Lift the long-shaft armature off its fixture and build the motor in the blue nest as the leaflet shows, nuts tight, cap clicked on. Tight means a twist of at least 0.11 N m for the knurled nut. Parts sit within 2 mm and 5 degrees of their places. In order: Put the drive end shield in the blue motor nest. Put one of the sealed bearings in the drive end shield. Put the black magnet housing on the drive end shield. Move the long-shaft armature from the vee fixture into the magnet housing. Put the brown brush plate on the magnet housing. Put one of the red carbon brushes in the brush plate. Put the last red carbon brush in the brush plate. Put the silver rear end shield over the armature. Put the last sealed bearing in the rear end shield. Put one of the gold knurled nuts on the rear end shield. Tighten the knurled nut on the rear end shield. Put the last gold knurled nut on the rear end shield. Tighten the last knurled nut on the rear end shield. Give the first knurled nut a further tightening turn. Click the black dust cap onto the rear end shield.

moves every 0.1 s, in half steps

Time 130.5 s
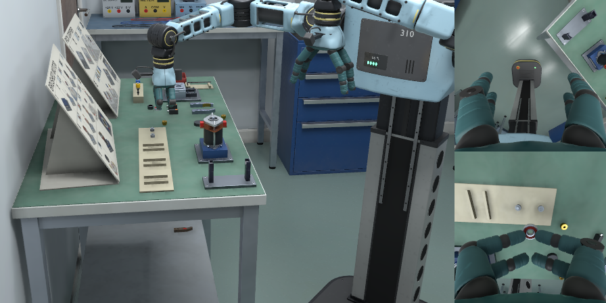C524 R457643658500600500477499597011t519487609i519514609m481509607r481490607e513578709 L557596576500600500420500560112t519566631i519434631m481434631r481566631e627560548

R607402419500462500500i500494496r500501500
R614406414500458500500m500499500
R620428409502456499500
R627452404502454499500
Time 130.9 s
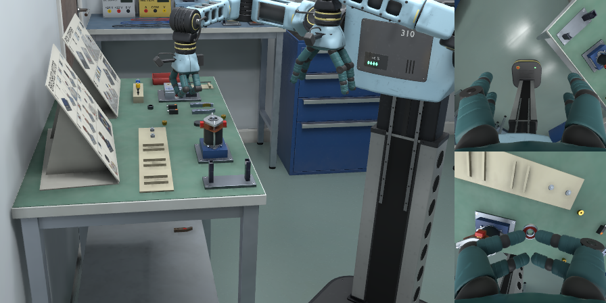C524 R474630644499600501457498590011t519487609i519514609m481509607r481491607e514575710 L557596576500600500420500560112t519566631i519434631m481434631r481566631e626560548

R632476400501452497500
R630492401501454497500
R607514419499462498500i500495497m500501500r500499500
R580534441500472500500
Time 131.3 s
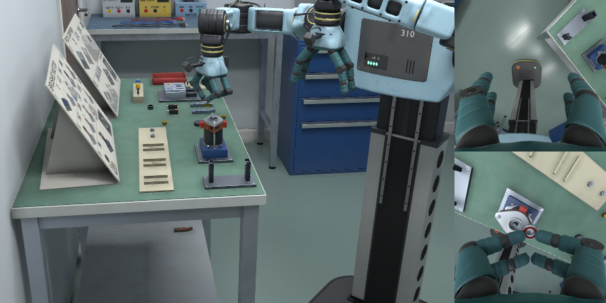C524 R492629630499600502437498578011t519487609i519514609m481509607r481491607e510584704 L557596576500600500420500560112t519566631i519434631m481434631r481566631e626560548

R548544465
R525542483
R513530495497496499500
R506520500i500494496r500501500
